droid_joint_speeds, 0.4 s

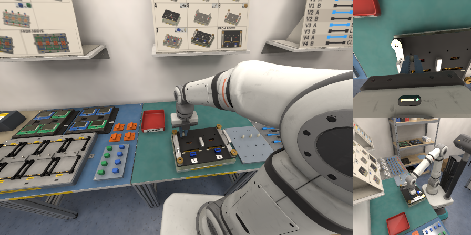R joints -25 -4 125 0 59 12, 374 144 99, 0 0 -100, 21 -98 0, 11. Torso joints 312. Base. Camera 6 155 549, 73 4 -68, 6 -100 0

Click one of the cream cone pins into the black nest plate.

[-0.02, 0.03, 0.03, 0.00, -0.06, 0.02, 1.00, 0.000, 0.000, 0.000, 0.000]
